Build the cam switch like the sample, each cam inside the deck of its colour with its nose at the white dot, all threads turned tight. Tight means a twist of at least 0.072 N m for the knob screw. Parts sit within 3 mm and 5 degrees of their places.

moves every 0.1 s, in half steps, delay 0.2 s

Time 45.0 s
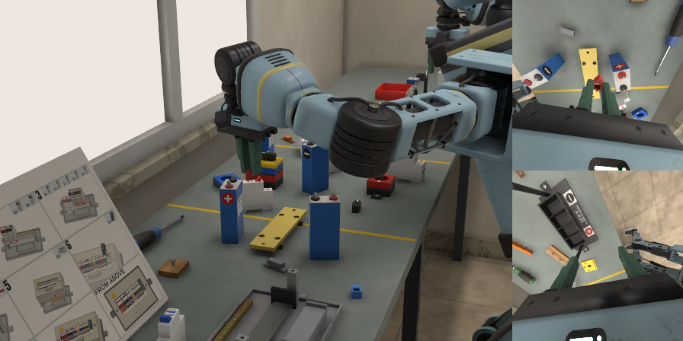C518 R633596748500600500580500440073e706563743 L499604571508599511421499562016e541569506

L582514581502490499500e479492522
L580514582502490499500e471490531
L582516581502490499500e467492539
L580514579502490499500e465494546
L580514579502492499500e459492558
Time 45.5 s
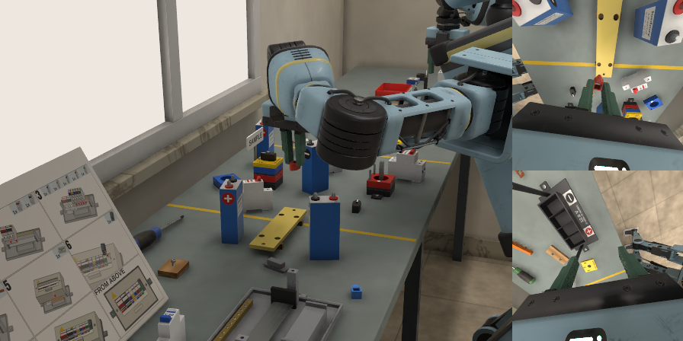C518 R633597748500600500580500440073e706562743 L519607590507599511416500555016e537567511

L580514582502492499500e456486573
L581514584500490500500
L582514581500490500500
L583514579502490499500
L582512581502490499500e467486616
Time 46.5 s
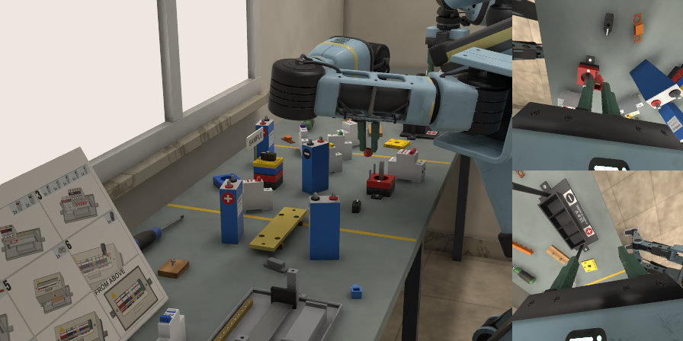C518 R633596748500600500580500440073e706563743 L563615632505599513408500540016e518562560

L505512503
L499512496
L499508496
hold
hold
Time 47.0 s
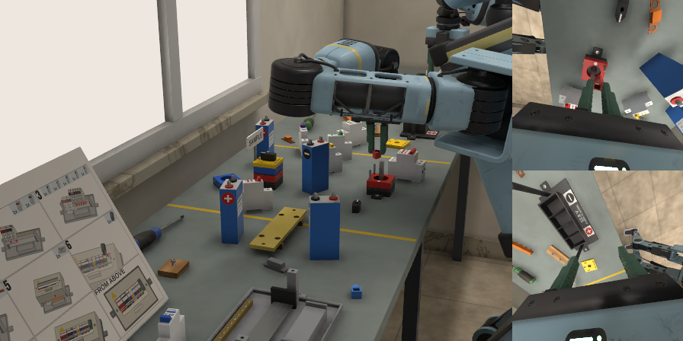C518 R633596748500600500580500440073e706563743 L569618637505599513407500537016e518563570

hold
L501500502498500501500
L505502503497500502500
L507502505492500503500
L507502505492500503500
L507502505492500503500
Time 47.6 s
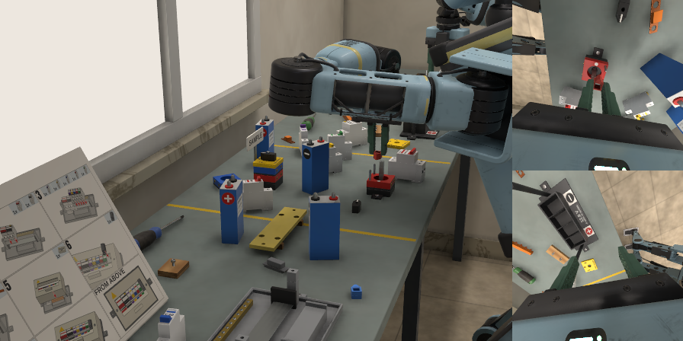C518 R633596748500600500580500440073e706563743 L570618637504599511407500537016e518563571

L508504504492500503500
L509504505492502503500
L508504507491502502500
L507504505493500501500
L504506502496500501500
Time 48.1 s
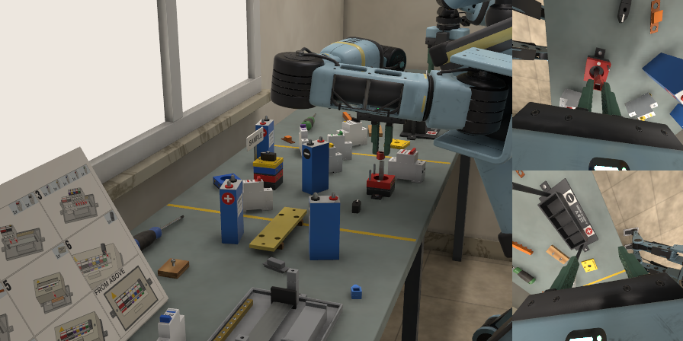C518 R633596748500600500580500440073e706563743 L572619639501600503407499538016e519561579

L503508500497500502500
L500510500
L500512500
L500512500
L500512500
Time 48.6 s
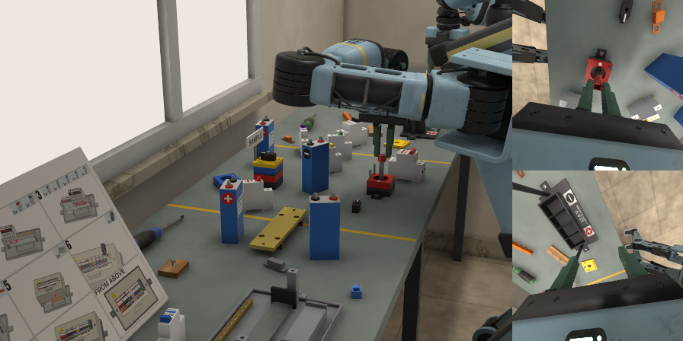C518 R633596748500600500580500440073e706563743 L572621639500600500407500538016e520562583

L500514503
L500518503
L500516503
L500520503
L500524503
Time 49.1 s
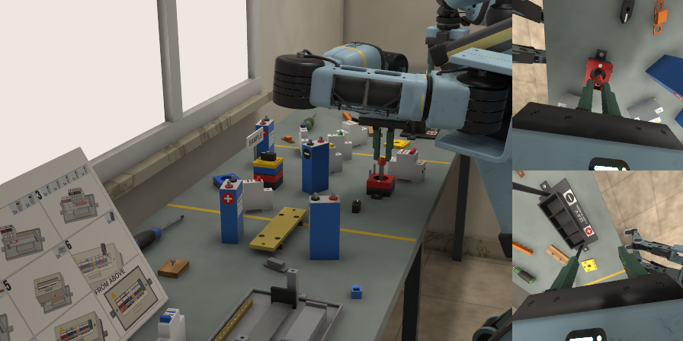C518 R633596747500600500580500440073e706562743 L572623639499600500407500537016e519563583

L498500501500500500500
L500498503
hold
hold
hold
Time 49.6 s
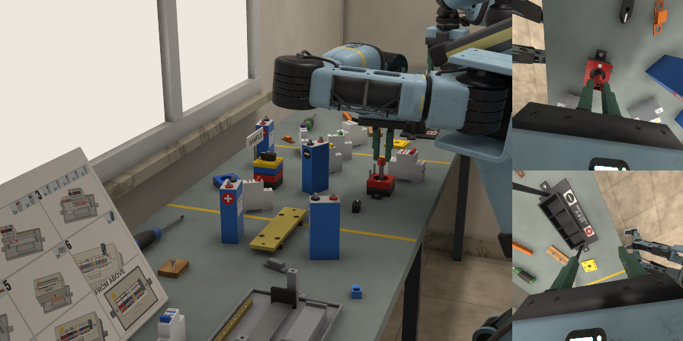C518 R632596748500600500580500440073e706563743 L572623639499600499407500537016e519563583

hold
hold
L502502503502502499500
hold
L502504503
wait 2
L501504502
L500502500502498499500
hold
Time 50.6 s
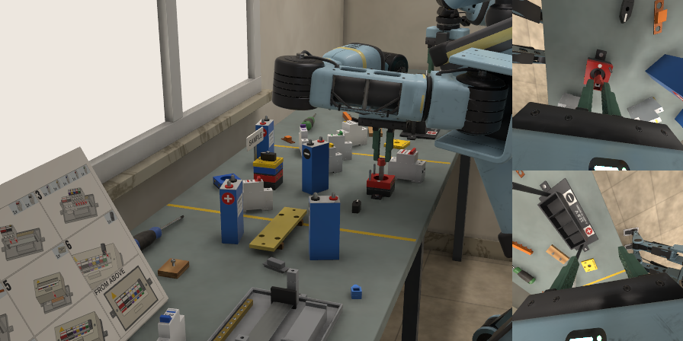C518 R633596748500600500580500440073e706563743 L572623639499600500407499538016e519563583

L500502500500498500500
L500504500
hold
L500506500500500500500
L500506500500504500500
hold
L498504501
